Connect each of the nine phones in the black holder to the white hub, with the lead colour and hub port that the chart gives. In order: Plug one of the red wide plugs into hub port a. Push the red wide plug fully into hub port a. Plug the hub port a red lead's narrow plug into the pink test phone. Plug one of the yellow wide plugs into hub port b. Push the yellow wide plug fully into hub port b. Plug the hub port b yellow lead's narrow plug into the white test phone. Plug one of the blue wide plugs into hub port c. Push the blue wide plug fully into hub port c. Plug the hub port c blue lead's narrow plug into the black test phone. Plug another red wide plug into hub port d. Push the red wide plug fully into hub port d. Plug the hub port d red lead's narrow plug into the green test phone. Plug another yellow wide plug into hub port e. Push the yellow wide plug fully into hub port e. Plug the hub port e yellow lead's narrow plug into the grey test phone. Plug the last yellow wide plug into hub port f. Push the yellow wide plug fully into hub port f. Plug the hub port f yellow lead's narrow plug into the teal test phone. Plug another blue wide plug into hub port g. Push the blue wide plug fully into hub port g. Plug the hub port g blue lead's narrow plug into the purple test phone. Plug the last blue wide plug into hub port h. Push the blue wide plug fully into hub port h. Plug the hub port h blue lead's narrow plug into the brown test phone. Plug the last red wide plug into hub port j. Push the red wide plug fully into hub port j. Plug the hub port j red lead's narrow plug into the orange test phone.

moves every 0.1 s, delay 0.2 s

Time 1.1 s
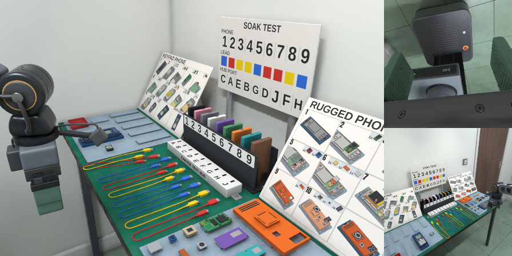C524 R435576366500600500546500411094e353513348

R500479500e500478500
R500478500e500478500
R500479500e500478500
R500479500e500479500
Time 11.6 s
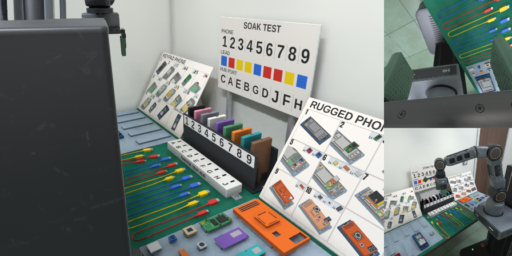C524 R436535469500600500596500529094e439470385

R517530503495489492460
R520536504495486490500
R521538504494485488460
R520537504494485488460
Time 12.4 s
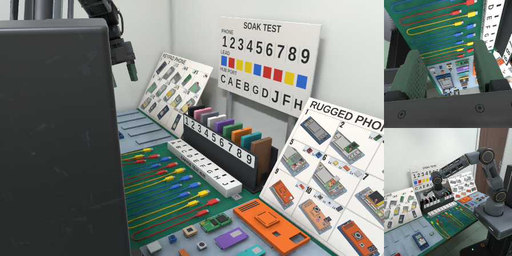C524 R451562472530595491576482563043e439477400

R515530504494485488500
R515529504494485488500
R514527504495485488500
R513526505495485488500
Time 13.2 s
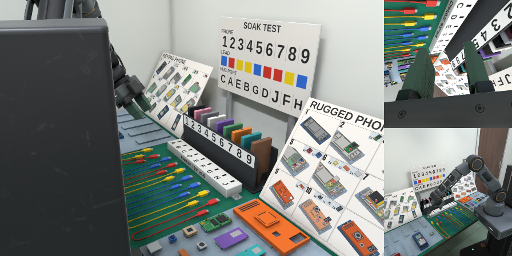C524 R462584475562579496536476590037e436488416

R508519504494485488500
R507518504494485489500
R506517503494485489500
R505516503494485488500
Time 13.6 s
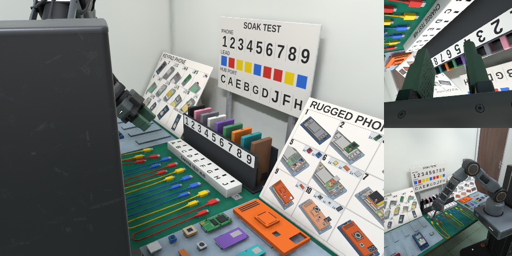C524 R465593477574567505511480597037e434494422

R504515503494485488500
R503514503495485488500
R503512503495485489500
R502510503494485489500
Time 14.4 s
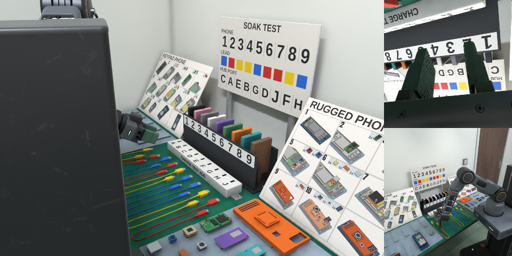C524 R468604479585544530467499595037e431505429

R500500500500500500500
hold
R499503500500500500489
R495521501498503504500
R492539501497505507500
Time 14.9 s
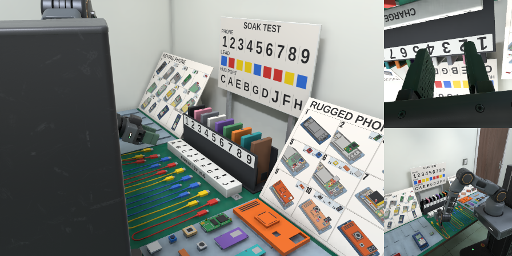C524 R468604479585543532465500594037e431506430

R494538501498504506500
R498525500
R500513500
R500508500500500501500
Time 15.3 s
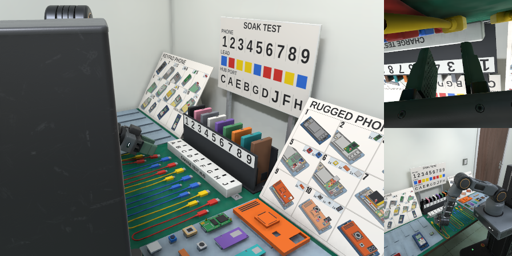C524 R466618480583549526470500595026e430515434

R500504501
hold
hold
R500502500500500500474
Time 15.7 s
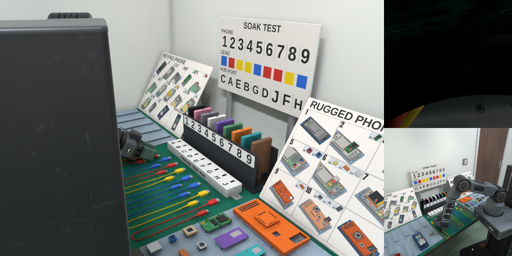C524 R466620480583549526470500595027e430517435

hold
hold
R500502500500500501500
hold
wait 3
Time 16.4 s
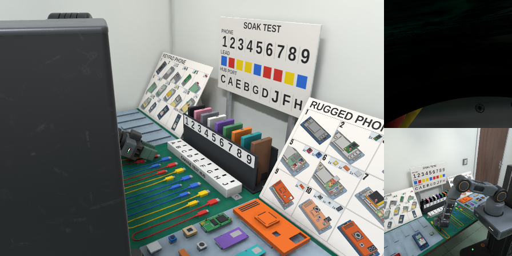C524 R466620480583549526470500596024e430517435

hold
hold
hold
hold
R495494504
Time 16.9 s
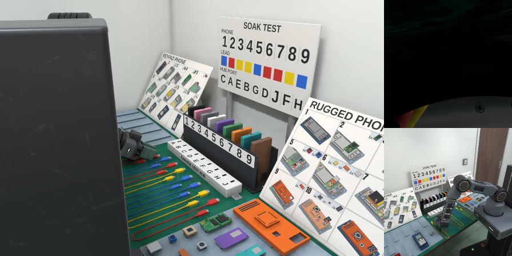C524 R466620479583550525470500596015e430517435

R489484507
R481473506500501500500
R474467504
R469467502500501500500
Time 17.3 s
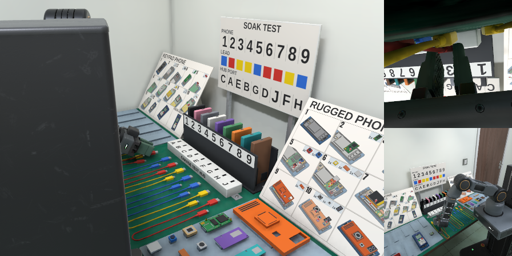C524 R460612482583550525471500596015e427512433

R466470498500501500500
R463474494500502500500
R462478491
R460481488
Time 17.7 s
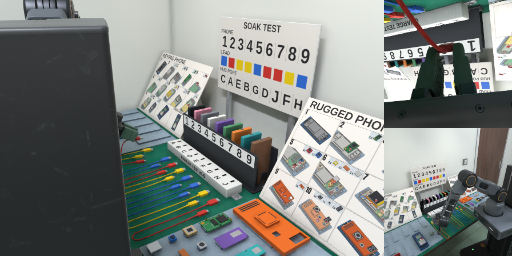C524 R445600480583550524472500596015e420504426

R460483486500501500500
R461484485
R461483485499501500500
R464479485499501500500
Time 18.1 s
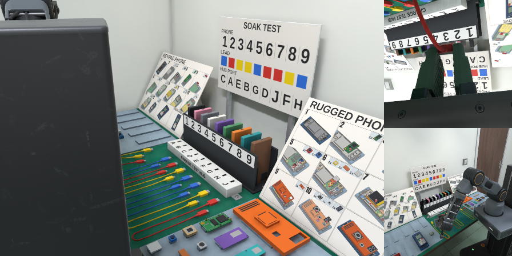C524 R431593475583550524473499596015e411499419

R467473486500502500500
R475467489
R483461493500502500500
R494457498
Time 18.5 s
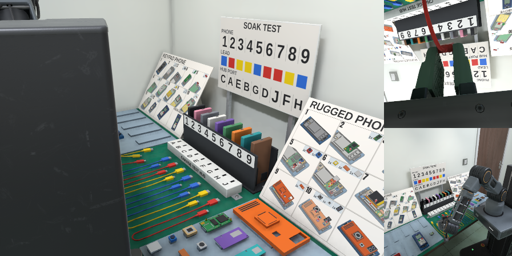C524 R417582469584550522475500597015e407494412

R502455502
R510456505500501500500
R514457507
R518458507500501499500
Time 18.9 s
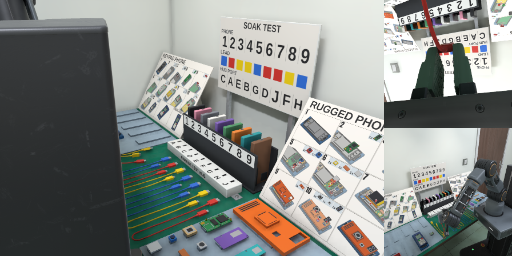C524 R417564469584550521476500597015e412485404

R520458507500501499500
R521459506500501500500
R521460505500501500500
R522460505
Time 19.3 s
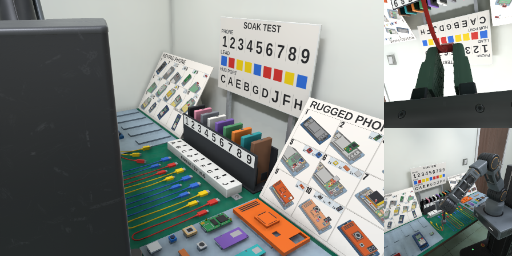C524 R425546472584550519477500597015e419479399

R523461504
R525461503500501499500
R525461503
R525462503500501500500
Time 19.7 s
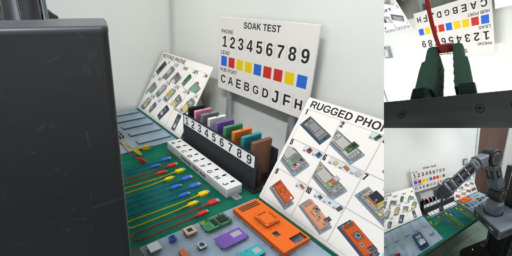C524 R434530474585550519478500598015e426474393

R526463502
R527463501501501500500
R526464500
R521470500
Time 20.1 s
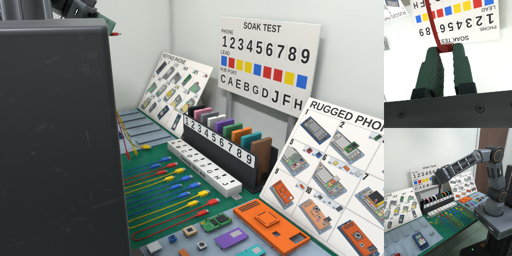C524 R447512475585550518480500598015e431472388

R516479500
R509490500
hold
R500499500
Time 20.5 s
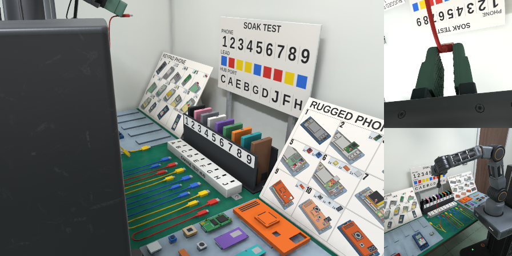C524 R452505475585550518480500598015e433470385

hold
hold
hold
hold
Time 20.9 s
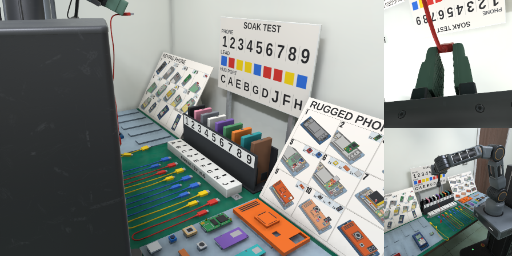C524 R452505475585550518480500598015e434470385

hold
hold
hold
hold
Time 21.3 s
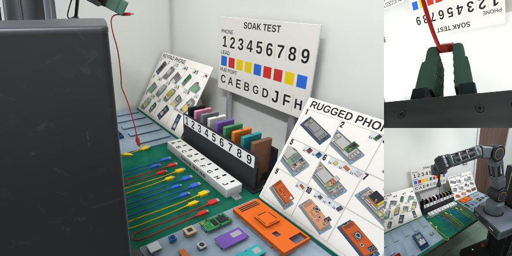C524 R452505475585550518480500598015e433470385

hold
hold
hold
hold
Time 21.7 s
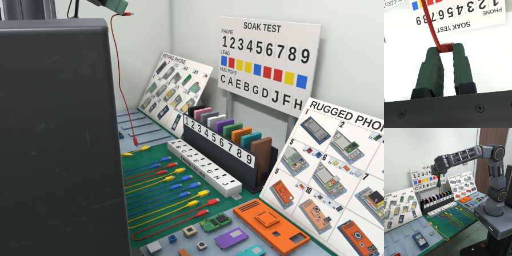C524 R452505475585550518480500598015e433470385

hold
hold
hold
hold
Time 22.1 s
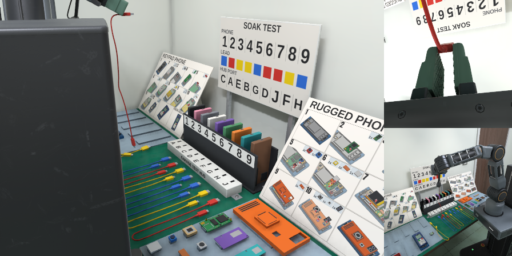C524 R452505475585550518480500598015e433470385

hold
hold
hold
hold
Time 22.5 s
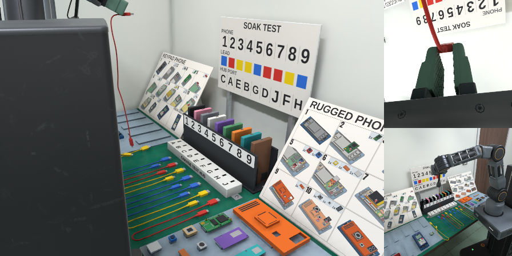C524 R452505475585550518480500598015e433470385

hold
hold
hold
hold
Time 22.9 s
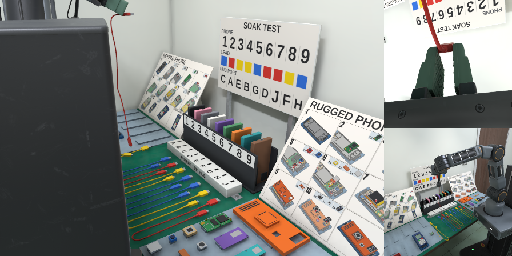C524 R452505475585550518480500598015e433470385

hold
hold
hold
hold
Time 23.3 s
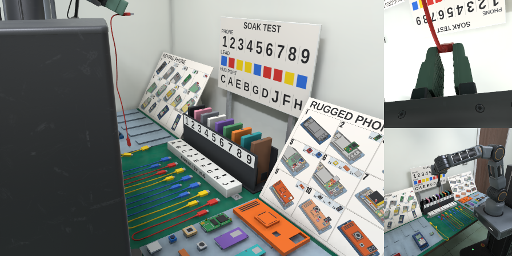C524 R452505475585550518480500598015e433470385

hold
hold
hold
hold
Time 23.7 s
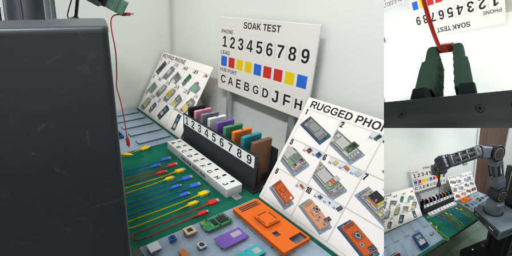C524 R452505475585550518480500598015e433470385

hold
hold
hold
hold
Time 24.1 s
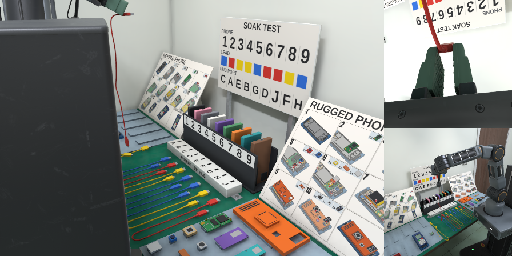C524 R452505475585550518480500598015e433470385

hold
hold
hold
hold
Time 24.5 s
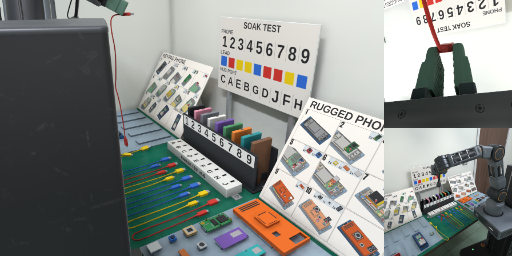C524 R452505475585550518480500598015e433470385

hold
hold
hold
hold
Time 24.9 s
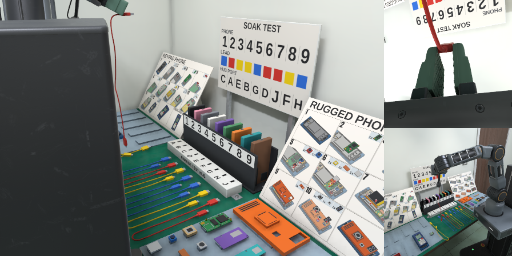C524 R452505475585550518480500598015e433470385

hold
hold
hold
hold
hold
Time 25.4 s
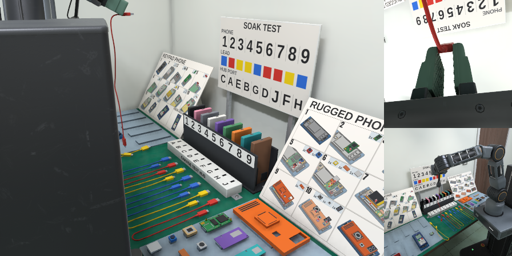C524 R452505475585550518480500598015e433470385

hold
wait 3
R521506500500501501500
R542513500501502503500
R548519500504505508500
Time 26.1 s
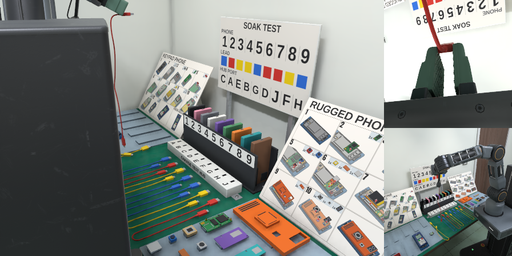C524 R453505475585550518480500598015e434470385

R539522501507507513500
R527527503509509515500
R520532504509509516500
R511537505508509516500
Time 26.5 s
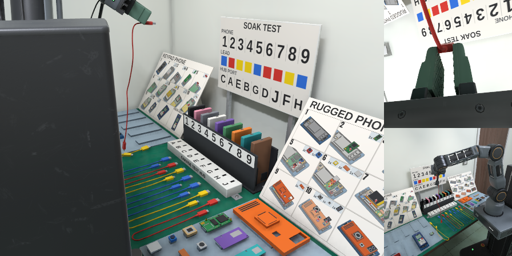C524 R472515476577562514491489599015e439470385

R502540506508509516500
R495545507508509516500
R491546508508509516500
R490546508509509516500
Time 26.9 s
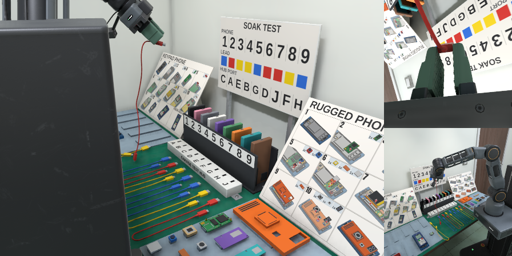C524 R474532478563577513508478597015e441472390

R491545508509509516500
R493544508508509516500
R494542509508508516500
R495540509509508516500
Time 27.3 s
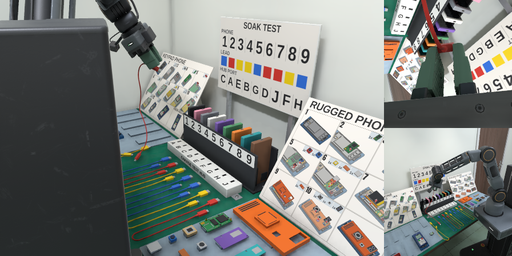C524 R470549481547587515525471592015e442474396

R496538509509509516500
R498537509508509516500
R500536509508509516500
R503533508509509516500
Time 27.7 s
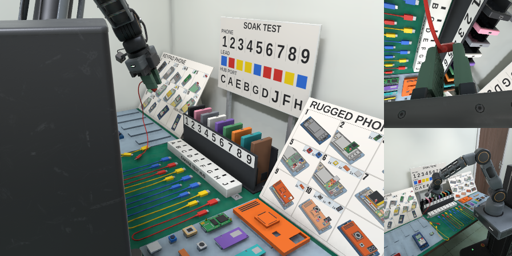C524 R468566485528594520544468584015e446478402

R505531508509509515500
R507529506508508516500
R509527505508508516500
R512524504509509516500
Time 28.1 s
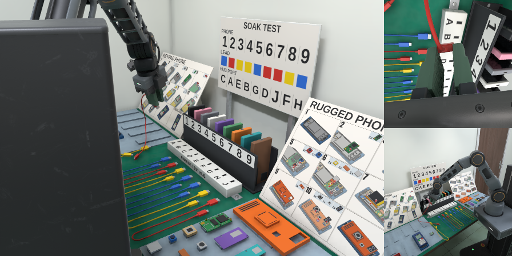C524 R470581489507595530563472572015e451482408

R514522503509509516500
R516519501508509516500
R519519501508509515500
R523524503507507511500
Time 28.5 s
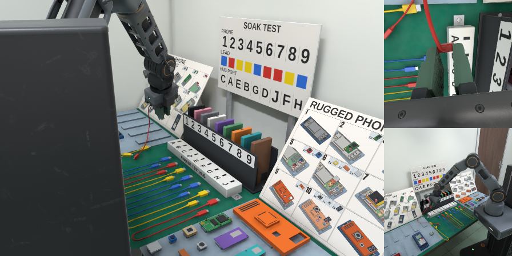C524 R475590490492591540576480562015e459487412

R525530504505504507500
R521531504502502504500
R514526504
R506515502
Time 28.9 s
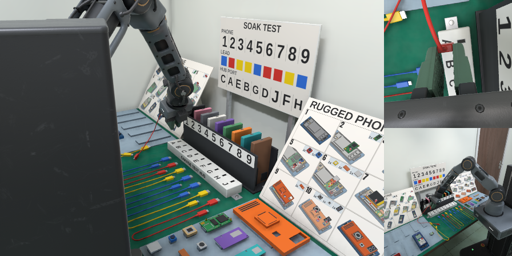C524 R484601491483586548583487554015e468496417

R502505501
hold
hold
hold
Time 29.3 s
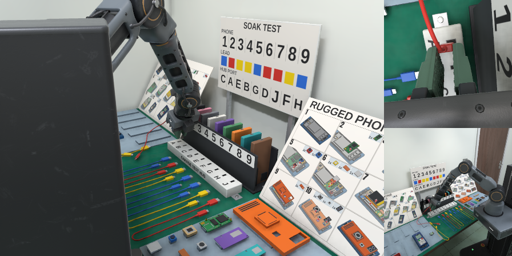C524 R487606492482586548584487553015e470500419

hold
hold
R501507502
R503513504
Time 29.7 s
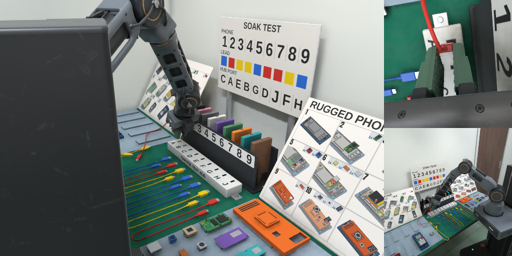C524 R487606492482586548584487553015e470500419

R503512504
R501507501
R499504500
R498504501
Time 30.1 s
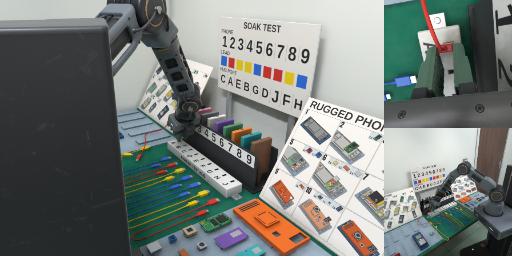C524 R488610493482586548584488553015e471503421

R499504501
R499505500
R499507500
R499508500
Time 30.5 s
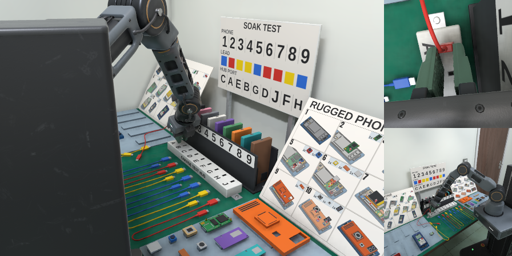C524 R488612493483586548584487553015e471504421

hold
R499507499
hold
hold
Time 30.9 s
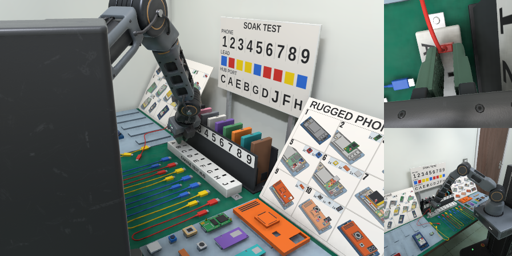C524 R488612493482585549584487553015e472504421

R498504499
R498502499498500500510
R498502499499500500508
hold
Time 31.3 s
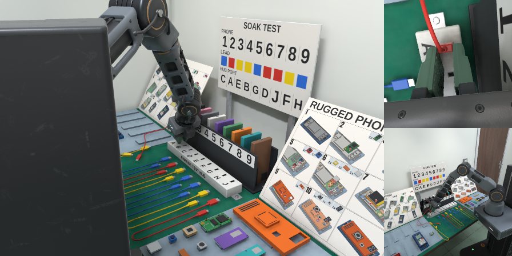C524 R488612493483586549584487553015e471504421

hold
R499501500
hold
R500498501500500499500
